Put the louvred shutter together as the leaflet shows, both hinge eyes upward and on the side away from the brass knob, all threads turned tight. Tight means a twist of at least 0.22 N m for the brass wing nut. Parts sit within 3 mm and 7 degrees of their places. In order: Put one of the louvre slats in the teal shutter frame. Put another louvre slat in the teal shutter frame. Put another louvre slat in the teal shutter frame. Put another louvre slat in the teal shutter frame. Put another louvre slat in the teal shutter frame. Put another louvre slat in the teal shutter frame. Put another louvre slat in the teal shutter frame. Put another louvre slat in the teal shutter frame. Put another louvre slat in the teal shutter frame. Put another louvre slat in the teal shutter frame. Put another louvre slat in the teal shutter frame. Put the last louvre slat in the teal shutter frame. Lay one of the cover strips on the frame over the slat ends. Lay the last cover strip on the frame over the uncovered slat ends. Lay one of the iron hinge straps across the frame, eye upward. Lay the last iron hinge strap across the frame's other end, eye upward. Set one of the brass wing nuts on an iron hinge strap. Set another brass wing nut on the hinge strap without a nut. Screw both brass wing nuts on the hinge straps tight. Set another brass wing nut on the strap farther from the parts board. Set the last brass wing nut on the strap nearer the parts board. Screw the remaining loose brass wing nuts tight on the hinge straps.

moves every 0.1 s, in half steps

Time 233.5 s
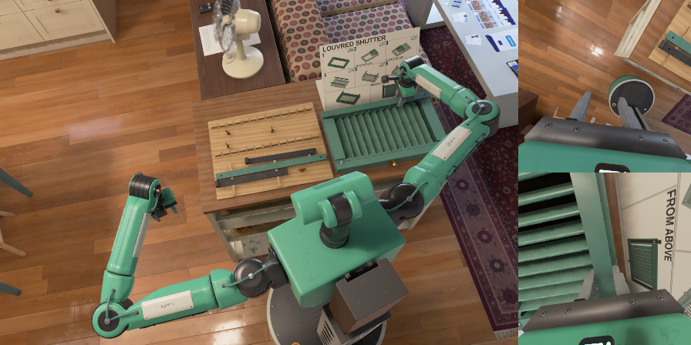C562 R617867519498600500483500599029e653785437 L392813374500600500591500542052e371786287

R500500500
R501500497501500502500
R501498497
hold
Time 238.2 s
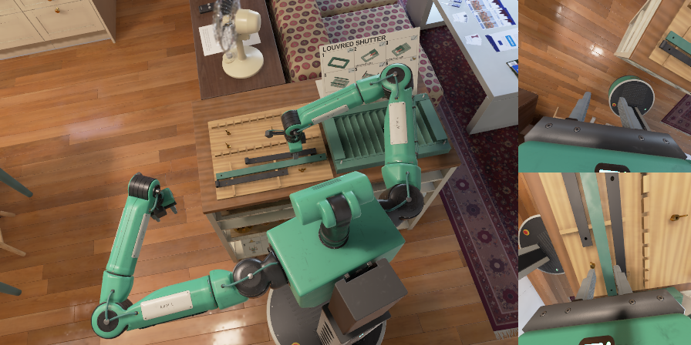C562 R501854453502600501483499599034e588768465 L391813374500600500591500542052e371786287

hold
hold
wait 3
R502516499
R503534501
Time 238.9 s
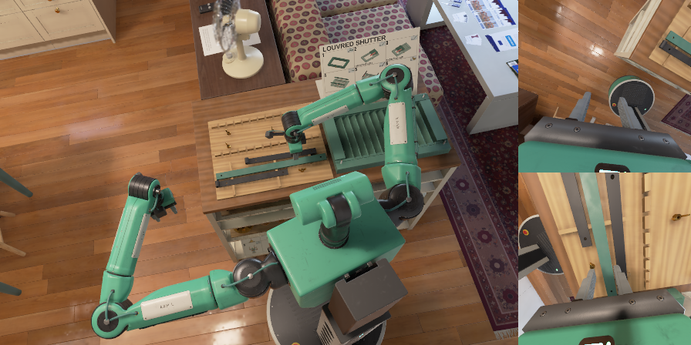C562 R502857453502600501483500599034e588768466 L391813374500600500591500542052e371786287

R503554501501498502500e489526506
R503564501499498503500e488532507
R502560499e488534507
R502548499e487530505
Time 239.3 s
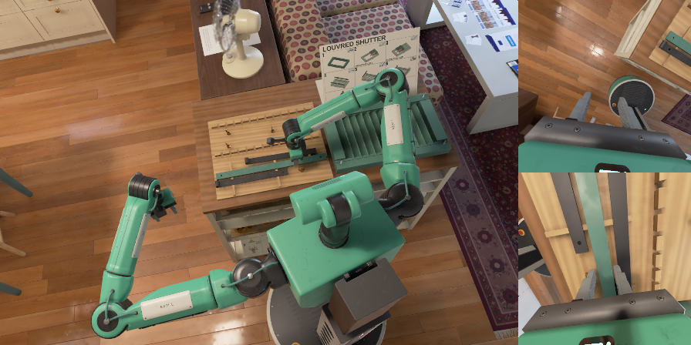C562 R501869454501600500482500598034e586775467 L391813374500600500591500542052e371786287

R502534499e491522504
R504524499e494514502
R504512499
R504508499500500500466
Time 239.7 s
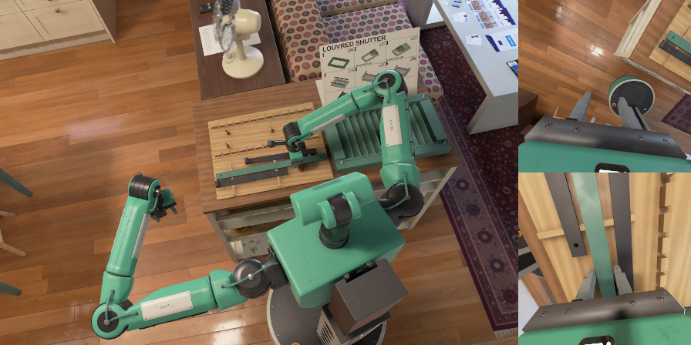C562 R501873454500600501483499598034e585777467 L391813374500600500591500542052e371786287

hold
hold
hold
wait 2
R504488499
